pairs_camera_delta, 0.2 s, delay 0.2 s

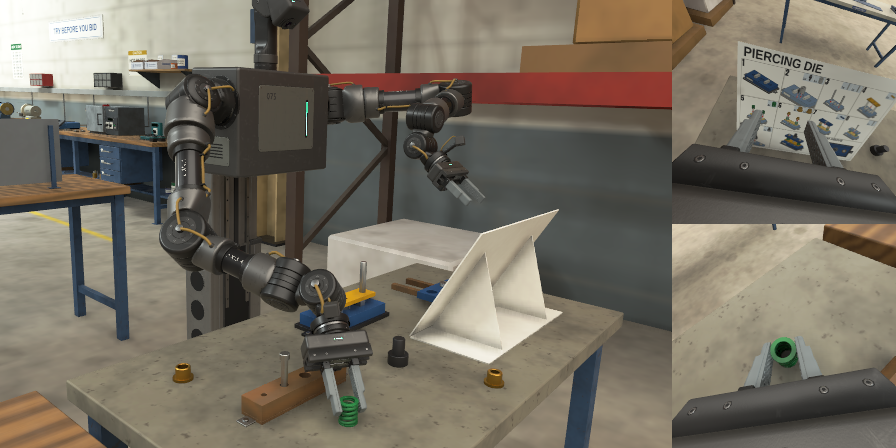R 21 293 928, 21 80 -57, -95 3 -31, 31. L 351 -65 1473, 58 70 -42, -67 13 -73, 60. Camera 506, 4 -98 -21

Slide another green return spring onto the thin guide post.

R: position x=+1 y=-24 z=+6 rotation rx=+0.1 ry=-1.0 rz=-0.1 grip=-11
